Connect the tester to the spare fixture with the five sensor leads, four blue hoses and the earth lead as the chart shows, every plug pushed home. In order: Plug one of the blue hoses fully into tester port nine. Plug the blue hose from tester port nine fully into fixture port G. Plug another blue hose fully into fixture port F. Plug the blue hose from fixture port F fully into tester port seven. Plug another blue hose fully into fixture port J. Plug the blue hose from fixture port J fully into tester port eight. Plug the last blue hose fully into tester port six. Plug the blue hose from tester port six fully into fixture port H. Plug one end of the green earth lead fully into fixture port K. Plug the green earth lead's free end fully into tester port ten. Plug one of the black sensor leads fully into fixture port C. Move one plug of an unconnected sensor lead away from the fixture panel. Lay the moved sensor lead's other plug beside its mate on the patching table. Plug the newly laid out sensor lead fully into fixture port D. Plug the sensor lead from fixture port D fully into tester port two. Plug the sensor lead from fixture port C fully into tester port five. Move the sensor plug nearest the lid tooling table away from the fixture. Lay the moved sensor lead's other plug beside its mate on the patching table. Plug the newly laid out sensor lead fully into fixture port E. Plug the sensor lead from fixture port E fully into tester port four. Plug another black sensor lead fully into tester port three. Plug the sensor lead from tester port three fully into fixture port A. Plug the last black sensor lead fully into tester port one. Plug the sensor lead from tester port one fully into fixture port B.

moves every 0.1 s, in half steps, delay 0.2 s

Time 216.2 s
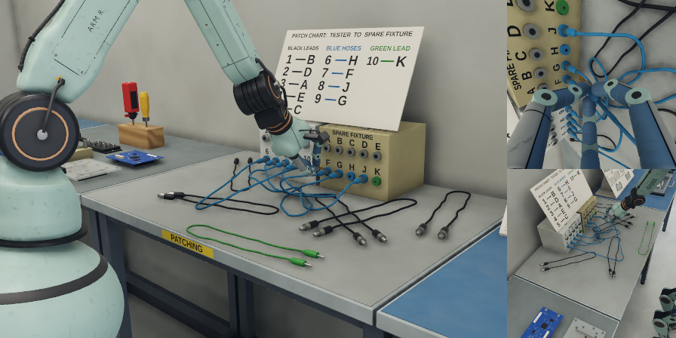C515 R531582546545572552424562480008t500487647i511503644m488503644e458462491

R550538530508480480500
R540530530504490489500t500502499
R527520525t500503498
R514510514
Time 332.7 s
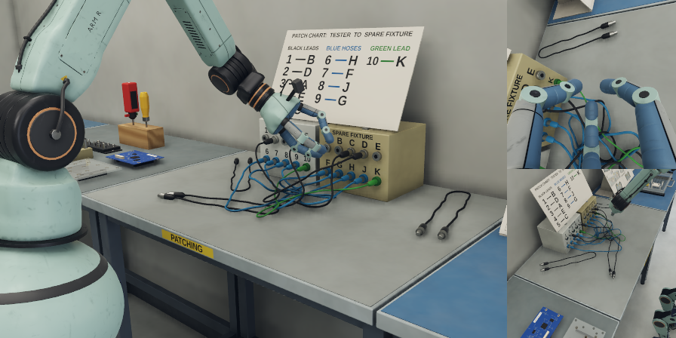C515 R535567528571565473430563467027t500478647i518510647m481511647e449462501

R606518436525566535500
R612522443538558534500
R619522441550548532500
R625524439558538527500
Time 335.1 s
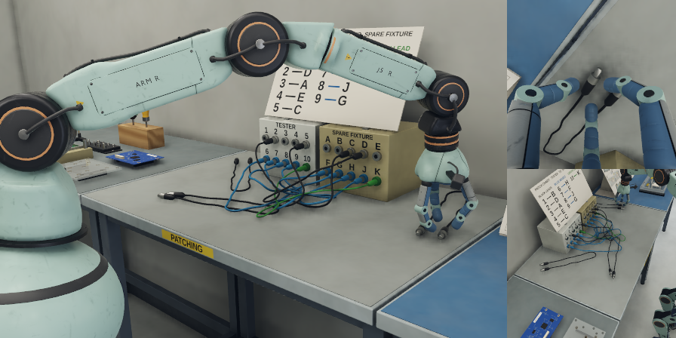C515 R587599495507599507415502552035t500474647i522513647m478513647e500510478

hold
R500502500
hold
Rt500505500i496497500m505497500
hold
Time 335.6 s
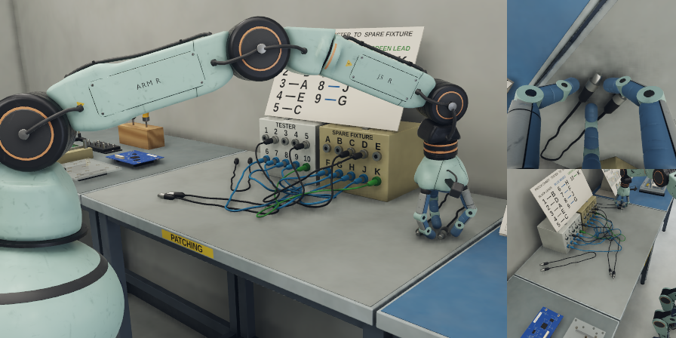C515 R587602495507599507415503552035t500474647i522513647m478513647e500512478

R500504500t500505500i496497500m505497500
Rt500505500i496497500m505497500
Rt500505500i496498500m505497499
Rt500505500i496498500m505497499
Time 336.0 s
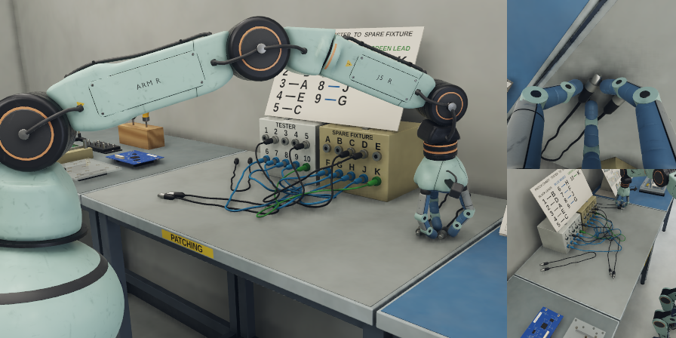C515 R587602495507599507415503552025t500480647i518510646m482510647e500512478

R502502501t500501499i499500500m502499499
Rt500504498i496497498m505497498
Rt500507496i492495496m509494495
Rt500509496i491494495m510493494
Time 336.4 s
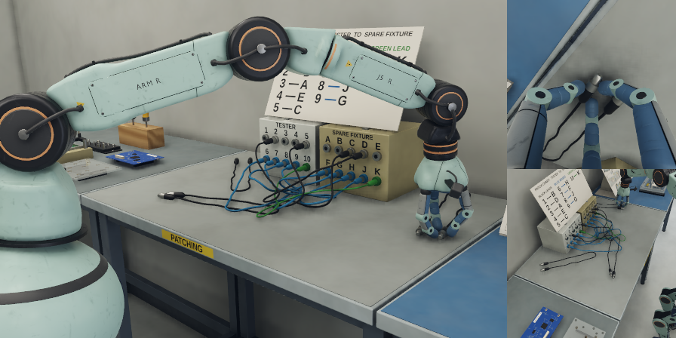C515 R587602495507599507415503552019t500482647i515509646m486509647e500512478

Rm508494495
R500494500t500510496i496495497m504494497
R500484500t500509496i495495497m505494497
R500472500i497496498
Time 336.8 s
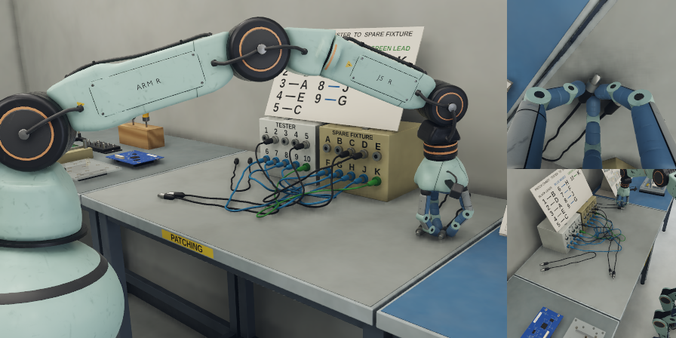C515 R587602495507599507415503552010t500483646i509508644m492507644e500512478

R500464500
R500474500
hold
hold
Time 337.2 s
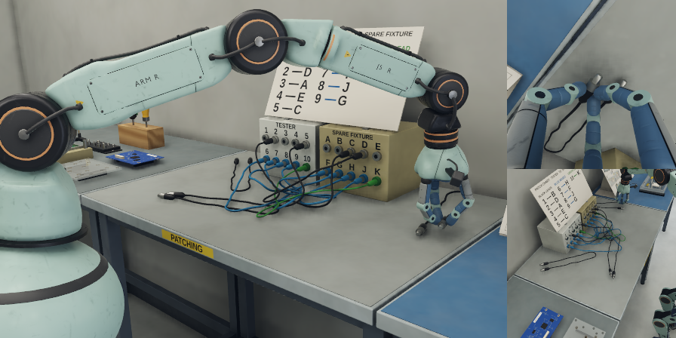C515 R587596495508599507415503552009t500484646i508508643m493508644e499509478

hold
R486484486499500502500
R469468471499498504500
R450468457497496503500
R439476446496494505500
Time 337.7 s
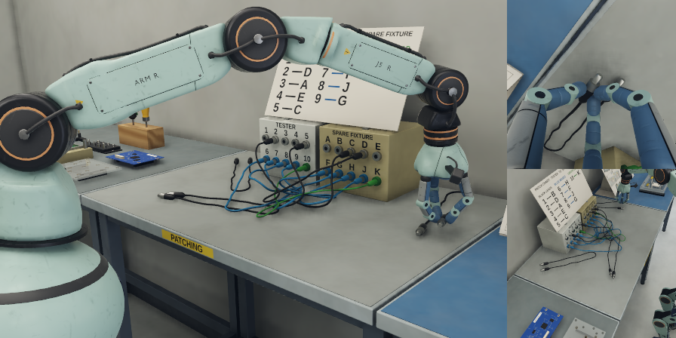C515 R586594494507600507415502552009t500484646i508508643m493508644e499507478

R433484442496494505500
R433492442495492502500
R433502442496490500500
R435508442496490500500
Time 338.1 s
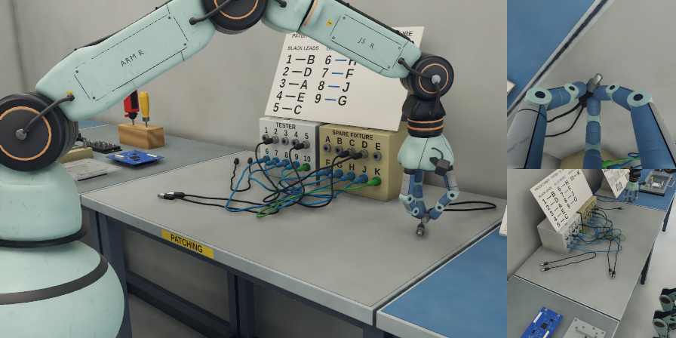C515 R573589483504600505413501549008t500484646i508508643m493508644e491490474

R435516442495492502500
R436524443494492504500
R446534451496494505500
R454540458495496507500
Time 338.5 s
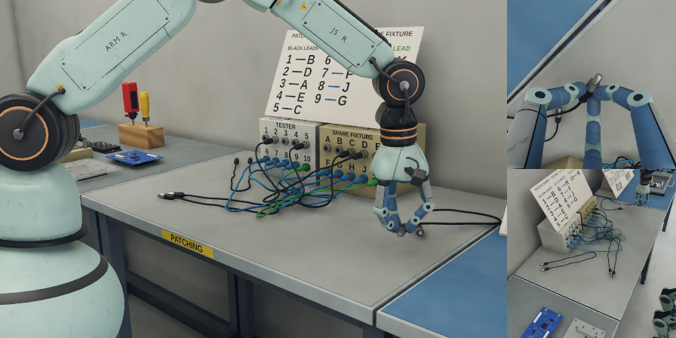C515 R558590470504600502409503542008t500484646i508508643m493508644e484478470

R472542474
R487540489499500504500
R497524497
R500508500
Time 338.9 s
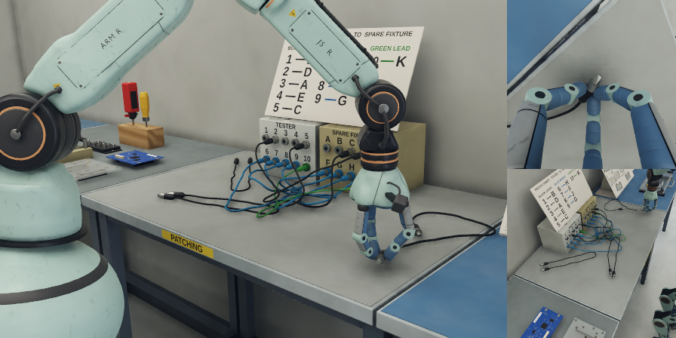C515 R548599461501600500408501539008t500484646i508508643m493508644e483477467

hold
hold
Rt500505498i499496499m502495498
Rt500499500i505499501m495499501
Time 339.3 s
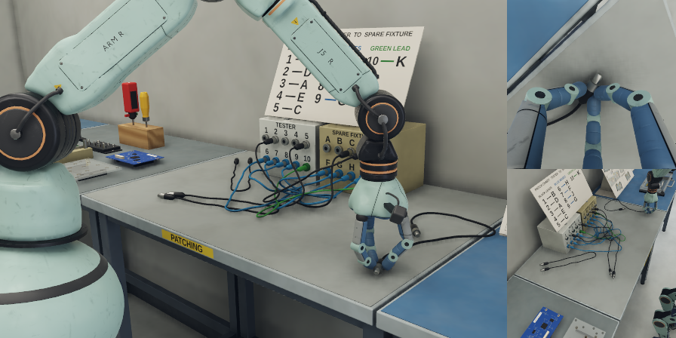C515 R548601461500600500408500539008t500485645i508508643m493508644e485479467

Rt500492501i512503503m487504503
Rt500490501i514505503m484505503
Rt500491501i514506503m485506503
Ri507504501m492503501
Rt500499500i502501500m498501500
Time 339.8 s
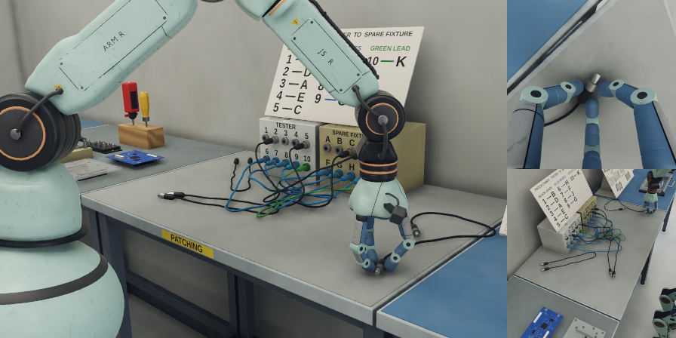C515 R548602461500600500408500539024t500478646i516510645m484510646e485479467

hold
hold
hold
R500492500
